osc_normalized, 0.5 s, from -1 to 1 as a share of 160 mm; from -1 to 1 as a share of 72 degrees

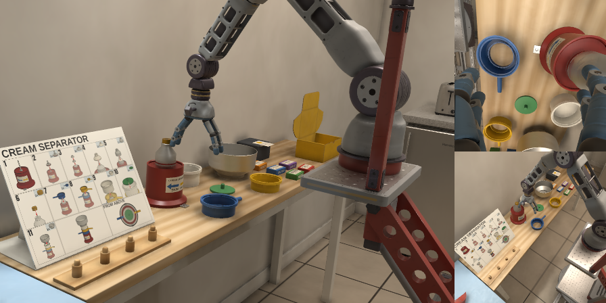R 715 -15 206, 0 1 -100, 98 18 1, 126, tips 18 -74 147, 18 74 146, -18 74 146, -18 -74 147. Base. Camera -212 1382 624, 49 -84 -25, -85 -52 8

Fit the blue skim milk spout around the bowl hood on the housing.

[-0.167, -0.042, -0.250, -0.005, -0.001, 0.331, -1.00, 0.000, 0.000, 0.000, 0.000, 0.000, 0.000, 0.000, 0.000, 0.000, 0.000, 0.000, 0.000, 0.000, 0.000, 0.000]
